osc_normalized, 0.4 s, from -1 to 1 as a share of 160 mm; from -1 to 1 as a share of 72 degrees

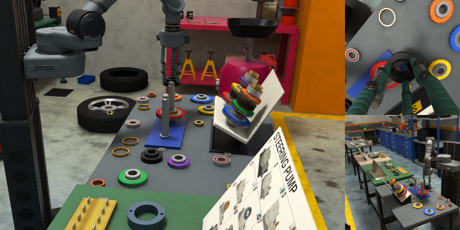R 513 80 132, 0 0 -100, 34 94 0, 48. Base. Camera 216 -1430 583, 18 91 -38, 98 -19 2

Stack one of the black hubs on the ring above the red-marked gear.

[-0.071, -0.342, 0.341, 0.000, 0.000, 0.000, 0.39, 0.000, 0.000, 0.000]
